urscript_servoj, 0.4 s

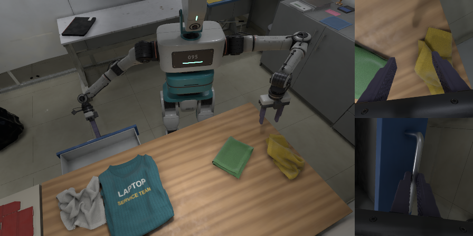R joints 139 145 -132 64 -72 66 -9, 205 -614 724, 69 23 -68, -64 -22 -73, 12. L joints 120 79 -121 123 86 -85 43, 384 375 973, 11 9 -99, 2 100 9, 68. Torso joints 395. Base. Camera 995 -142 1835, -62 4 -78, 10 99 -3
servoj([2.4343, 2.5365, -2.3066, 1.1194, -1.2587, 1.1606, -0.1658]) # right
rq_move(231) # right
servoj([2.0985, 1.3712, -2.1113, 2.1522, 1.5033, -1.4822, 0.7419]) # left
rq_move(119) # left
set_torso([0.395])
set_base([0.000, 0.000, 0.0000])

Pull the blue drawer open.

servoj([2.3992, 2.5390, -2.2758, 1.0882, -1.2487, 1.1921, -0.1925]) # right
rq_move(255) # right
servoj([2.1007, 1.3749, -2.1104, 2.1563, 1.5026, -1.4845, 0.7425]) # left
set_base([0.000, 0.000, 0.0003])
